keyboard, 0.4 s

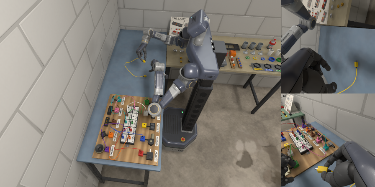R 22 1017 1155, 25 79 -56, -88 -6 -47, 2, tips 15 35 124, 16 58 125, 7 45 63, -11 43 56, -22 42 51. L 91 1047 1072, -52 79 32, -52 0 -85, 18, tips 15 -23 125, 15 -70 126, 6 -44 74, -10 -40 66, -21 -39 60. Base. Camera 1289, 0 79 61, 100 0 0

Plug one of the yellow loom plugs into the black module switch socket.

R> d1 r107 k11 e20 j6 x2 L> d3 f2 w69 e6
